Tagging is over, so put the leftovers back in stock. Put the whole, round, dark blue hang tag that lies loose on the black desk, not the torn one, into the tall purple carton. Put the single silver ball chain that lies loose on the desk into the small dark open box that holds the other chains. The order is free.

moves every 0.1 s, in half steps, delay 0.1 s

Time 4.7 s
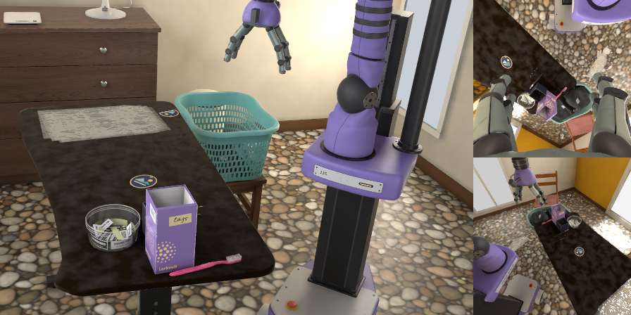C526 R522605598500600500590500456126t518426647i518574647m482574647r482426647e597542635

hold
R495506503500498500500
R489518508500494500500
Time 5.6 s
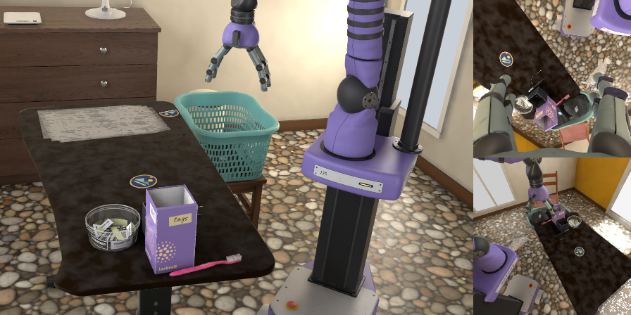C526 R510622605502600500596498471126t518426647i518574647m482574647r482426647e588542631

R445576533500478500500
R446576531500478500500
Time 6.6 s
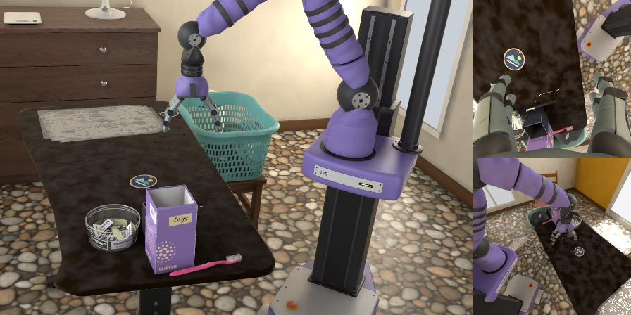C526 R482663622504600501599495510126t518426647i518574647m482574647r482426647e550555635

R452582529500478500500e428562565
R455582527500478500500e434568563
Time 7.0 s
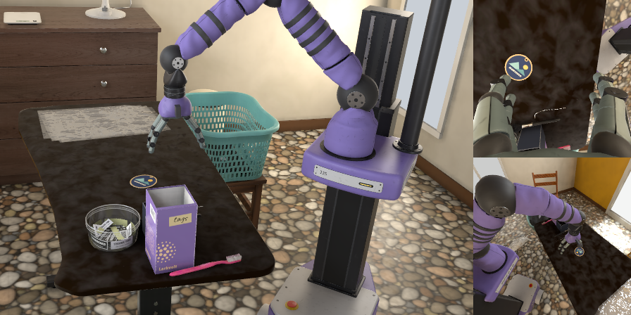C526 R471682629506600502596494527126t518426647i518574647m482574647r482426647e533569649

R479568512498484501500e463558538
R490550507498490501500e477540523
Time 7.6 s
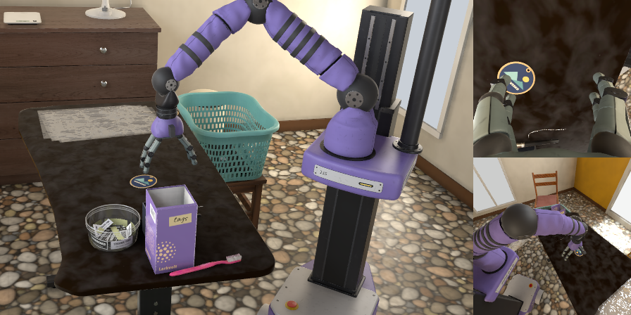C526 R467696631506600502592494538126t518426647i518574647m482574647r482426647e524584658

R502498499500500500500
R500502500
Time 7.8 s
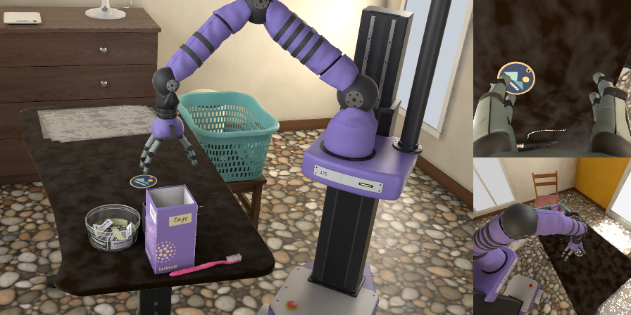C526 R467696631505600502592494539126t518426647i518574647m482574647r482426647e524583658

R499512498
R497522500e490520510
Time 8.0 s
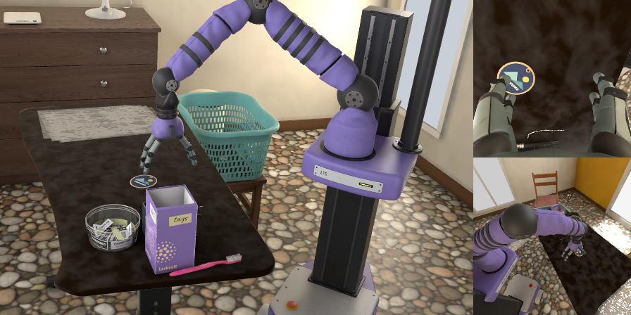C526 R467697631506600502592494538126t518426647i518574647m482574647r482426647e524584658

R496534498e485532518
R496540498e484538519
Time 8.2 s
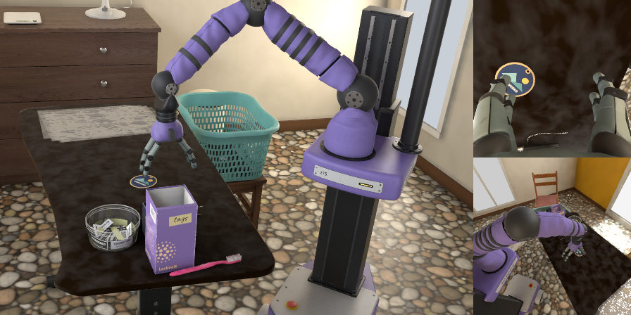C526 R467700631506600502592494538126t518426647i518574647m482574647r482426647e522586659

R498532497e486530515
R501522502e492520513
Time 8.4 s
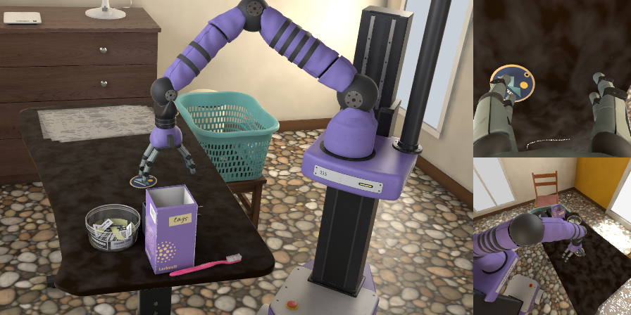C526 R466704630506600502592494538126t518426647i518574647m482574647r482426647e521590661

R506512505
R514508510
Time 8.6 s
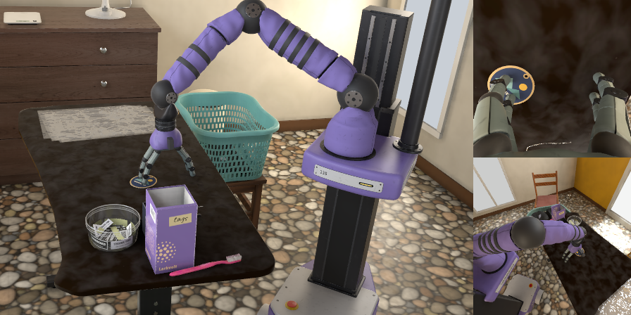C526 R466705631505600502592495538126t518425646i518574647m482574647r482425646e520592662

R524506517
R535504522t500503501r500503501
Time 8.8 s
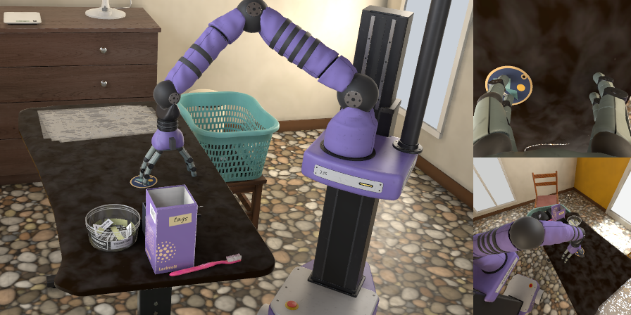C526 R468706631504600502592496539126t518423645i518574647m482574647r482423645e520591663

R544504528t500504502r500504502
R552504532t500505502r500505502
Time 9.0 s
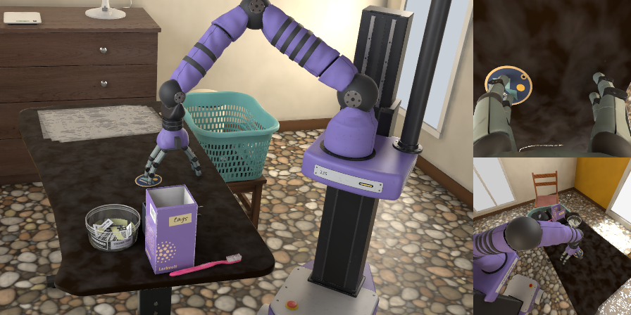C526 R472706634504600502592496539126t518423645i518574647m482574647r482423645e522589665

R562504540
R569504542t500505502r500506502
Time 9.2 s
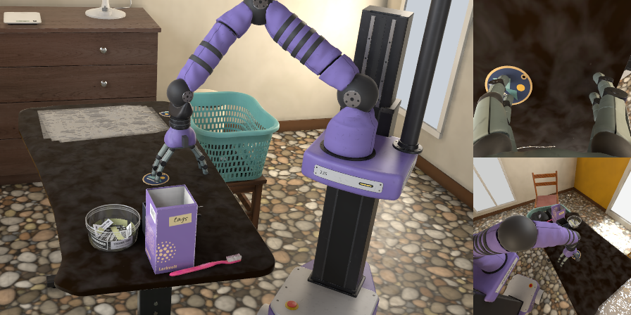C526 R477706637504600502592496539126t518424646i518574647m482574647r482423645e525586667

R573504544t500505502
R574504546t500506502r500506502
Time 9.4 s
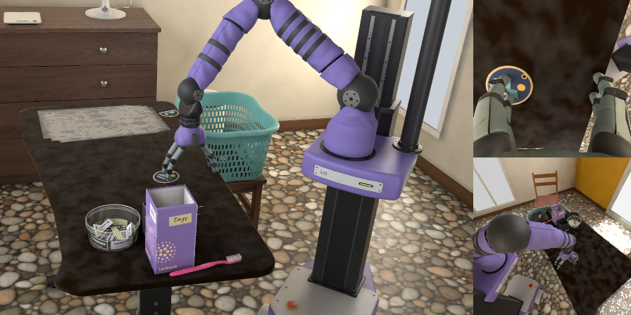C526 R484706642504600502592496539126t518424646i518574647m482574647r482425646e529582669

R575504548r500505502e536480531
R575504548r500505502e539488541
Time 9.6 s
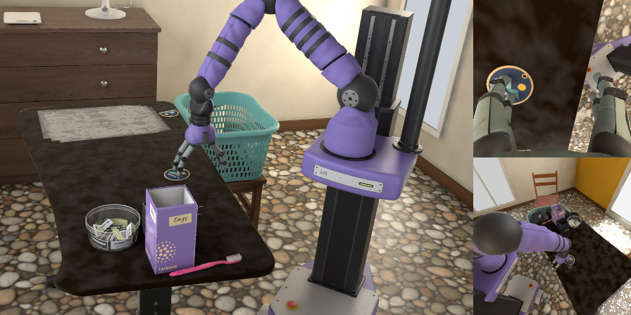C526 R492706647503600502592496539126t518425646i518574647m482574647r482426646e533579672

R574504546e535488536
R569504542e532484524
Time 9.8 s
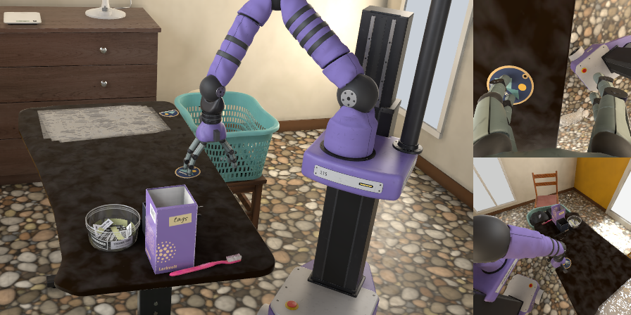C526 R500706651503600502592496539126t518426646i518574647m482574647r482426646e538577676

R561504538t500505502r500505502
R553504534
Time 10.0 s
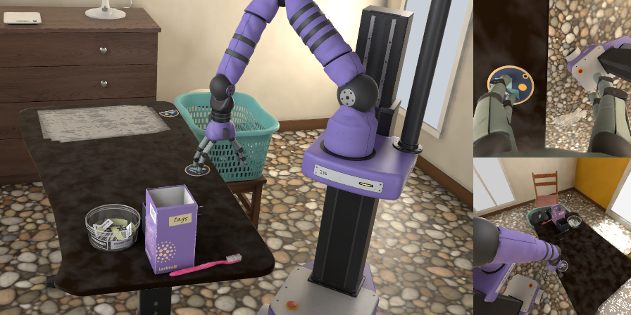C526 R506706656503600502592496539126t518426646i518574647m482574647r482426646e542574679

R544504528
R535506522r500504502
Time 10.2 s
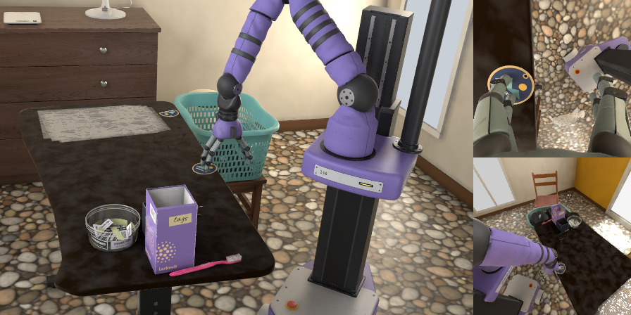C526 R511706659503600502592496539126t518426647i518574647m482574647r482426647e545572680

R526506516
R521504512t501505502
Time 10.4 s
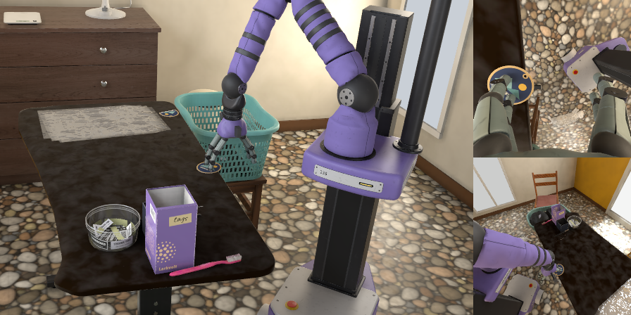C526 R514706661503600501592496539126t518426647i518574647m482574647r482426647e547571680

hold
hold
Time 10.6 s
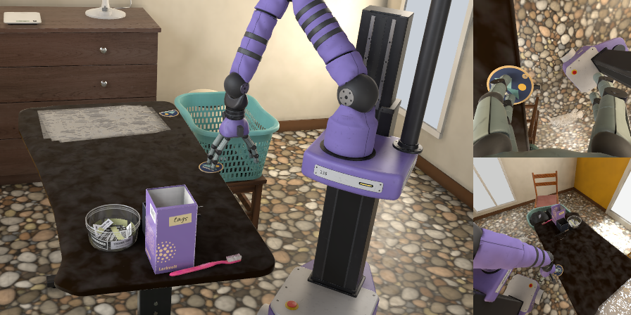C526 R516706661503600502592496539126t519426647i518574647m482574647r482426647e548570681

hold
R507506503
R510504503t500504501
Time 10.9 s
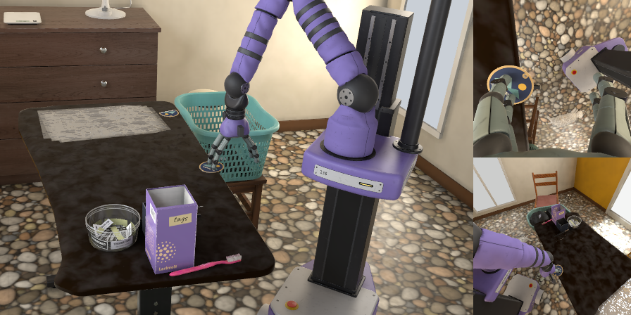C526 R516706661503600502592496539126t519426647i518574647m482574647r482426647e548570681

R508496504
R505490504t500505501i500498500m500498500r500505501
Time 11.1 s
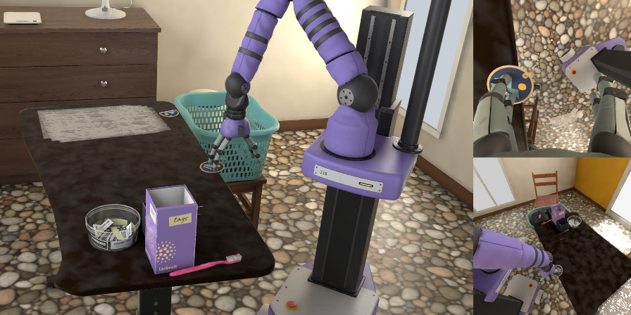C526 R516705662504600502592496539126t519427647i518574647m482574647r482426647e549570681

R500492500502500499500t500504501i500492502m500492502r500508502
R495498496500500503500t500509503i500483505m500483505r500515504
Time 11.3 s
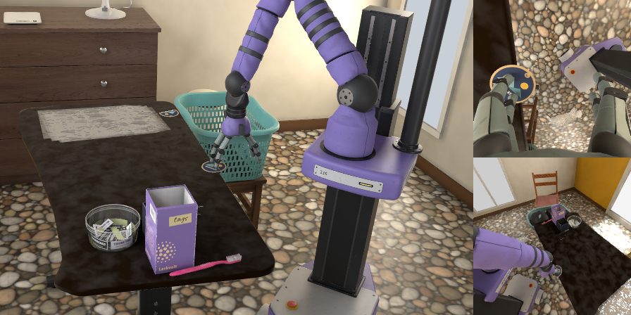C526 R517704662505600502592495538126t519431648i518572647m482572647r482430648e549569681

R493502497498500504500t500514503i500476505m500476505r500522504
R494504499496500505500t500500498i500501498m500501498r500497497
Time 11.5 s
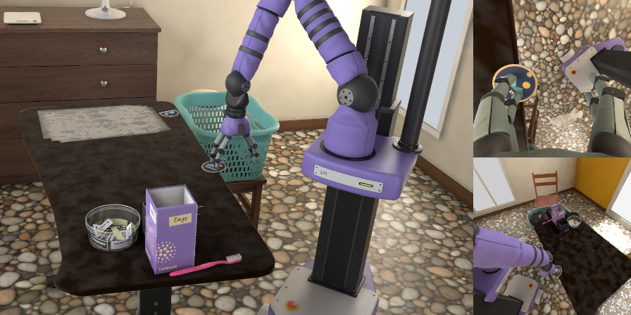C526 R516704662503600502592497539112t519435649i518563650m482563650r482438650e550569680

R493504497497500507500i500507496m500507496r500492496
R495506496497500507500t500495497i500510496m500510496r500491496
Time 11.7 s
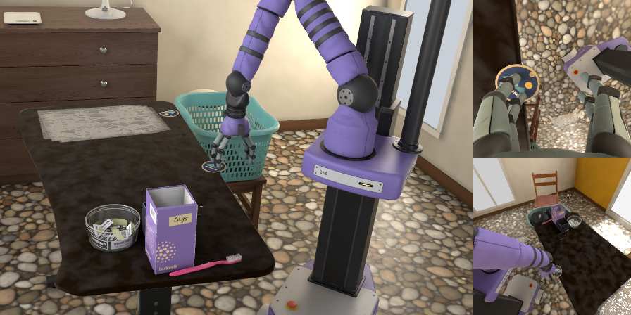C526 R515705661501600500592499538104t519438649i518558650m482558650r482442650e550569681

R495504496497500507500t500501499i500502498m500502498r500498498
R493504497497500507500t500505500i500495500m500495500r500505500
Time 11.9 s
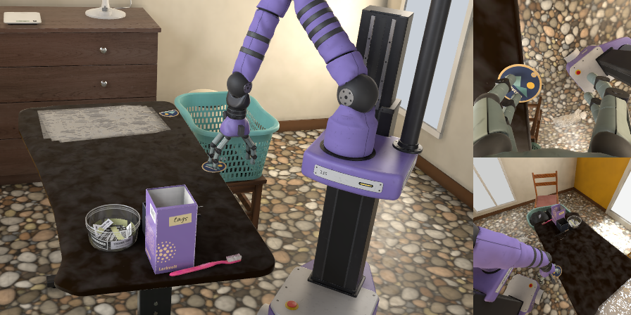C526 R514705661498600499592502539113t519435647i518564647m482564647r482436647e549569680

R493504497497500507500i500500499m500500499r500500499
R494504499496500508500t500505499i500497499m500497499r500503499
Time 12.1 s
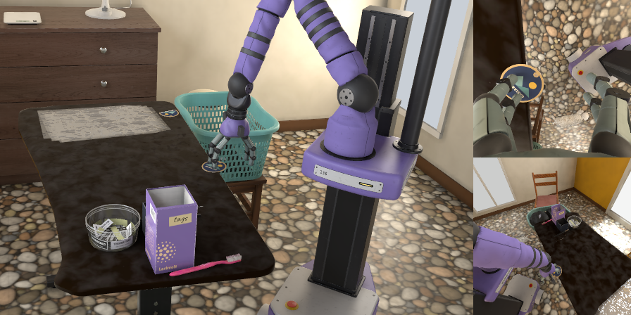C526 R514706660496600498592505539108t519438647i518562647m482562647r482438647e549569680

R492504499497500510500i500497499m500497499r500503499
R492504499497500510500i500495500m500495500r500504500
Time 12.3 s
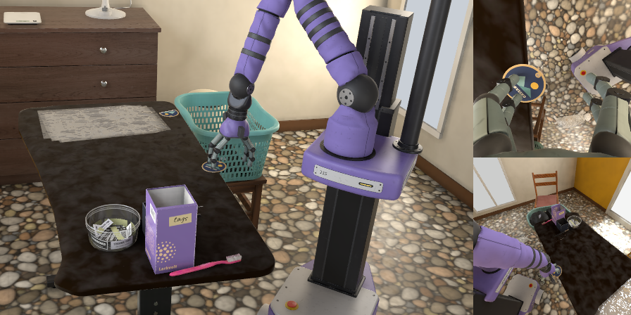C526 R513706660492600497592508538104t519441647i518561647m482561647r482439647e549569679

R493504497496500508500t500502500i500495500m500495500r500505500
R493502497496500508500t500502500i500494500m500494500r500506500
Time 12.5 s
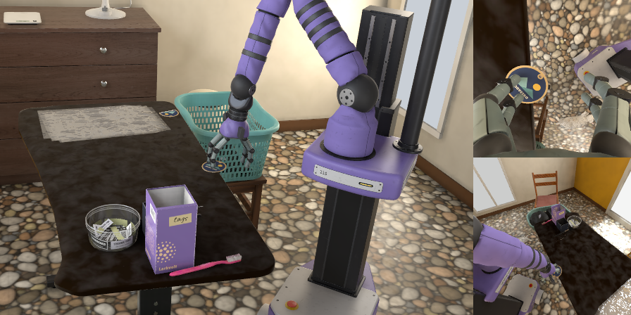C526 R512707660489599495592512538100t519442646i518558646m482558646r482441646e548568678

R493502497499500508500t500502500e491496480
R494504495497500507500t500503500i500495500m500495500r500505500
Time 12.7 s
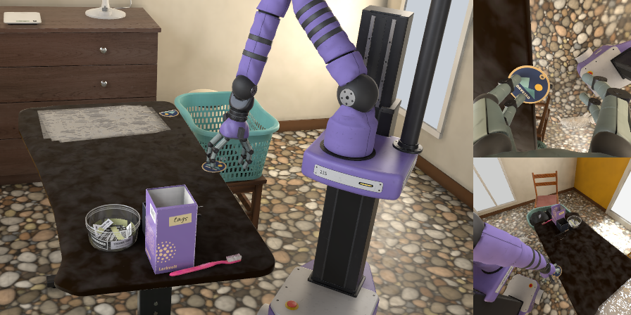C526 R511707660486599494591515538095t519444646i518555646m482555646r482445646e548568676

R498506494495500506500t500503500i500496500m500496500r500505500e505510521
R495504496496500508500t500503500i500494500m500494500r500506500e523522557
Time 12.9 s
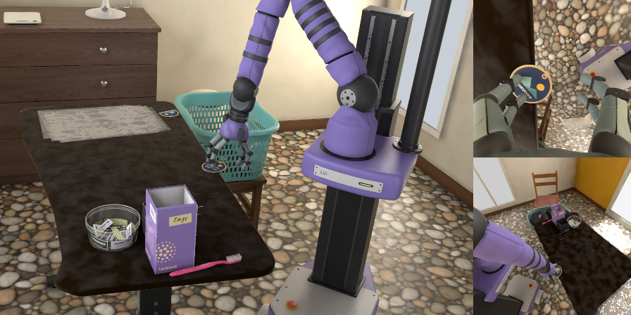C526 R510708659484598493591518538091t519445646i518552646m482552646r482447646e547568675

R491500501497500510500t500504500
R490500500497500510500t500506500i500494500m500494500r500506500
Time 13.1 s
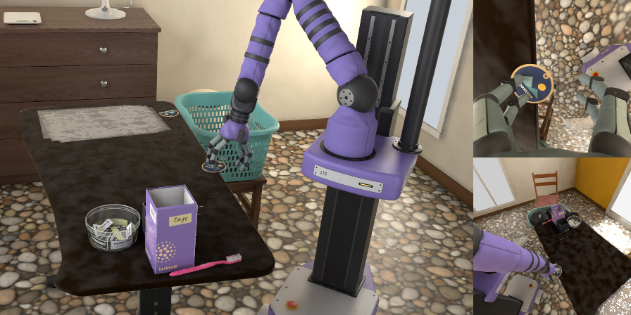C526 R510708659481598492590521538086t519447646i518549646m482549646r482451646e549570681

R493502497497500510500t500504500
R493502497497500510500t500506500i500495500m500495500r500505500
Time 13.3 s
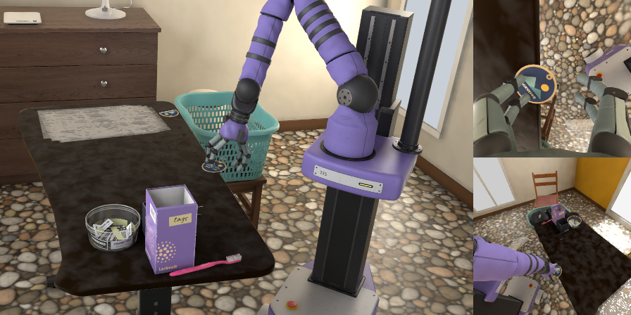C526 R509708658477597491589524538080t519451646i518546646m482546646r482454646e551572686

R492502499495500511500t500503500i500496500m500496500r500504500
R490502497495500511500t500506500i500495500m500495500r500505500
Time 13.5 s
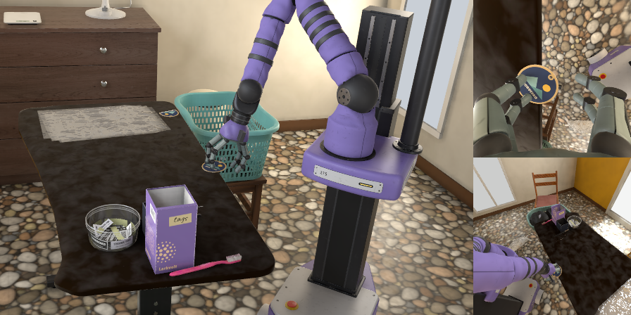C526 R508709658474596489588528537074t519453646i518544646m482544646r482456646e553575691

R493502497496500508500t500503500i500496500m500496500r500504500
R493502497496500508500t500505500i500495500m500495500r500505500
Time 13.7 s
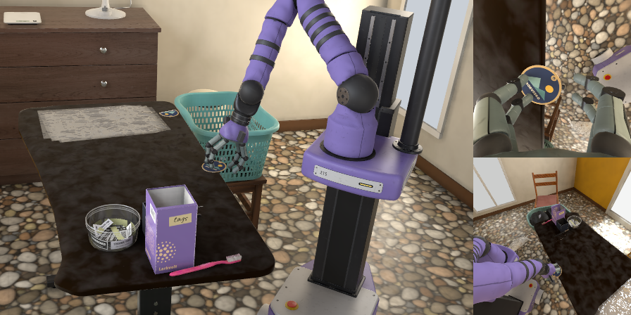C526 R507709658470595488587532537069t519456646i518541646m482541646r482459646e556578696

R493500497497500510500t500505500i500496500m500496500r500504500
R494500499497502510500t500505500i500495500m500495500r500505500
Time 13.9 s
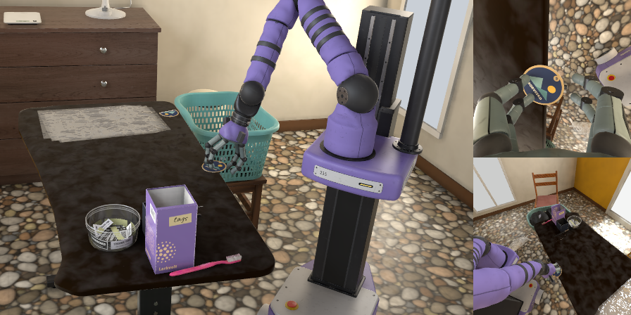C526 R506709657468594486586535536064t519458646i518539646m482539646r482461646e558581699

R494502495495500511500t500505500i500495500m500495500r500505500
R492502496495500511500t500505500i500495500m500495500r500505500
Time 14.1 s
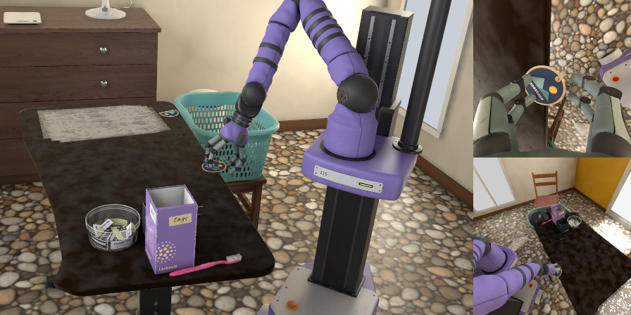C526 R505709657464592485585539535059t519462646i518536646m482536646r482464646e560584703

R493500500497500510500t500505500i500495500m500495500r500505500
R493500497496500508500t500505500i500495500m500495500r500505500
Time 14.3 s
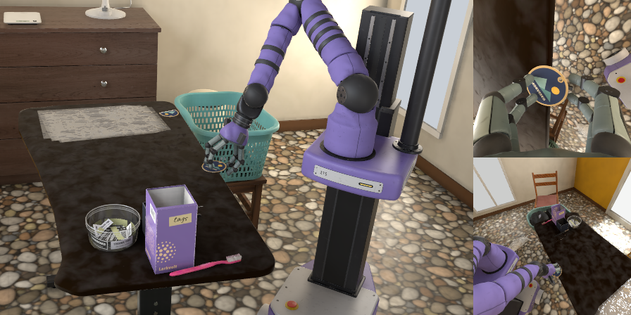C526 R504709657461590484583543535053t519465646i518533646m482533646r482466646e562588707

R493500497494500509500t500504500i500495500m500495500r500505500
R493500497495500511500t500504500i500495500m500495500r500505500
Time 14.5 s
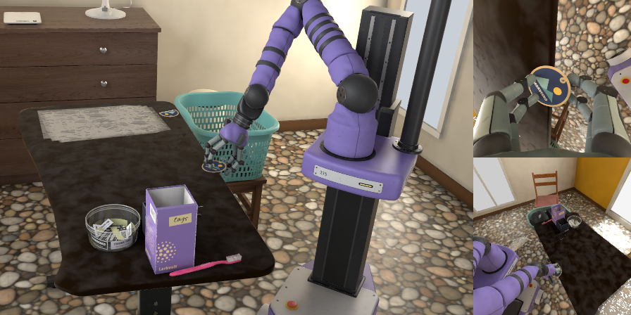C526 R503709656458589482582546534047t519468646i518531646m482531646r482469646e564590710

R495500496497500510500t500504500i500495500m500495500r500505500
R493500497497500510500t500504500i500495500m500495500r500505500
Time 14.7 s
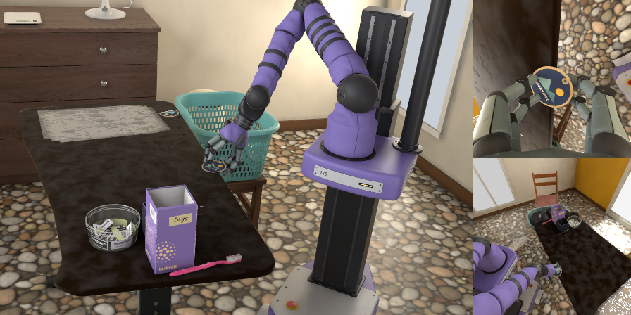C526 R502709656454587481580549533042t519470646i518528646m482528646r482472646e567594713

R493500497495500511500t500504500i500496500m500496500r500505500
R496500498497500510500t500504500i500495500m500495500r500505500
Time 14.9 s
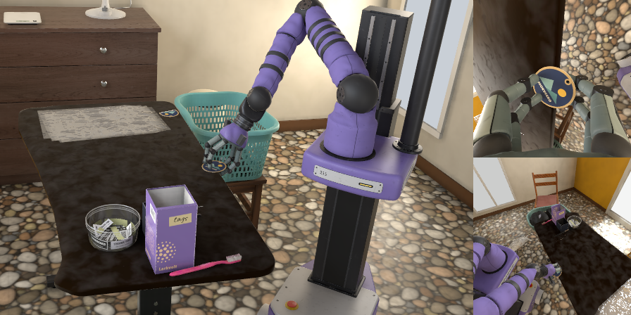C526 R501709656451585480578553533037t519473646i518525646m482525646r482475646e569597715

R497498500499500506500t500504500i500495500m500495500r500505500
R501498502t500504500r500505500
